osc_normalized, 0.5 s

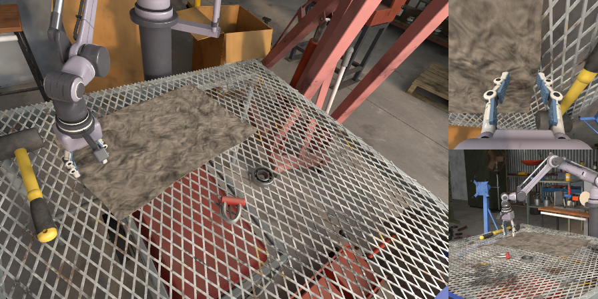R 574 21 32, -7 -10 -99, 81 -58 0, 55. Camera 944 345 553, -70 -1 -72, -14 98 13

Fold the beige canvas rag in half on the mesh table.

[0.000, -0.001, -0.062, 0.002, -0.013, -0.005, -0.04]
